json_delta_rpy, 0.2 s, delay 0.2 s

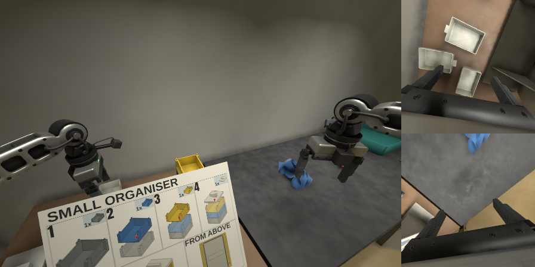R 446 -389 1067, 5 -1 -100, -22 -98 0, 110. L 503 264 1007, 4 -11 -99, -93 -37 0, 110. Base. Head -5 27. Camera 131 -8 1387, 88 -7 -46, -8 -100 0

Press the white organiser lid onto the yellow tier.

{"left": {"position": {"x": -10.3, "y": 13.1, "z": -4.0}, "rotation": {"roll": -0.9, "pitch": -0.3, "yaw": 6.2}}}
